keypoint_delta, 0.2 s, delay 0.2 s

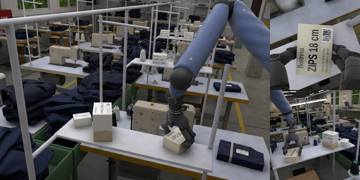R 238 629 937, 20 95 23, 74 0 -67, 84, tips 0 -56 177, 15 51 178, -15 51 178. Camera 670, 2 38 92, 100 -5 0

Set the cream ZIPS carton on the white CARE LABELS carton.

R487481502508500489488499515t500521498i500482498m500481498
